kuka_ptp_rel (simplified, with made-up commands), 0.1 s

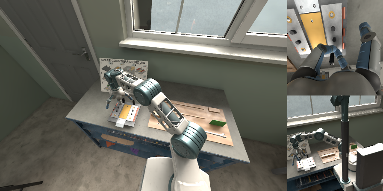R joints -13 -48 55 54 0 71 21, 475 488 67, 0 -1 -100, 77 64 -1, 0, tips 0 -7 157, 97 0 156, 0 8 158, -97 0 156. Torso joints 577. Base. Camera 17 182 727, 65 16 -74, 24 -97 0

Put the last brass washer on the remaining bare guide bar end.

PTP_REL {A1 0.10, A2 -0.15, A3 -0.03, A4 0.17, A5 0.01, A6 -0.15, A7 0.04}
